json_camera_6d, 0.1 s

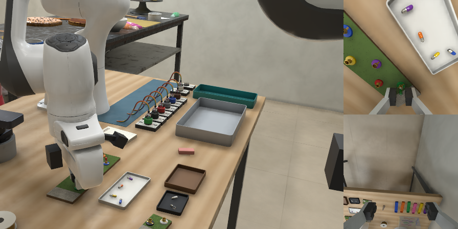R 177 104 320, -7 93 37, -25 34 -90, 80. L -191 130 758, -3 92 39, 51 35 -78, 14. Camera 444, 7 -93 -37
{"right": {"position": [0.177, 0.104, 0.320], "rotation": [0.965, 0.156, -0.210, -0.253, 0.345, -0.904], "gripper": 0.080}, "left": {"position": [-0.191, 0.130, 0.758], "rotation": [0.857, -0.179, 0.483, 0.514, 0.350, -0.783], "gripper": 0.014}}

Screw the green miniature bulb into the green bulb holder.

{"right": {"position": [0.177, 0.104, 0.320], "rotation": [0.965, 0.155, -0.211, -0.253, 0.345, -0.904], "gripper": 0.080}, "left": {"position": [-0.191, 0.130, 0.757], "rotation": [0.516, -0.332, 0.789, 0.855, 0.244, -0.457], "gripper": 0.014}}
